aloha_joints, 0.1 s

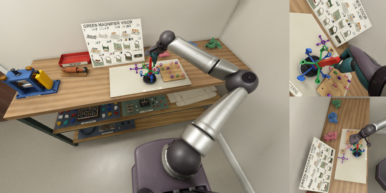R joints 52 69 97 90 -88 64 17, 636 -2 139, 6 -15 -99, 91 41 -1, 0, tips 14 38 125, 17 47 124, 6 45 63, -10 43 56, -22 42 51. Torso joints 628. Base. Camera 14 143 643, 57 -8 -82, -13 -99 0
[0.908, 1.208, 1.695, 1.577, -1.538, 1.115, 0.299, 0.00, 0.014, 0.038, 0.125, 0.017, 0.047, 0.124, 0.006, 0.045, 0.063, -0.010, 0.043, 0.056, -0.022, 0.042, 0.051, 0.628, 0.000, 0.000, 0.000]

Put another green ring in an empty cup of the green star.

[0.907, 1.209, 1.692, 1.579, -1.540, 1.113, 0.302, 0.00, 0.016, 0.049, 0.122, 0.018, 0.039, 0.121, 0.006, 0.045, 0.063, -0.010, 0.044, 0.056, -0.021, 0.042, 0.051, 0.628, 0.000, 0.000, 0.000]
